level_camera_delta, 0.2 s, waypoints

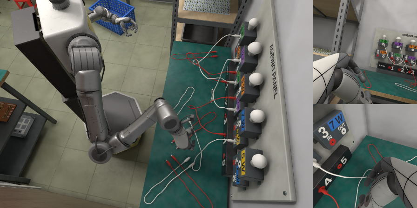R 155 880 262, 53 75 40, 6 44 -90, 11, tips 17 32 122, 18 70 124, 7 47 80, -11 44 71. L -173 929 981, 48 52 -71, -86 43 -27, 11, tips 17 -32 122, 18 -70 124, 7 -47 80, -11 -44 71. Base. Camera 1868, -2 90 45, 100 2 0

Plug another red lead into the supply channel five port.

R486519503489486505499t500500500i500500500m500500500r500500500 L501500500501501499501t500501500i500500499m500500499r500500499 B500500500
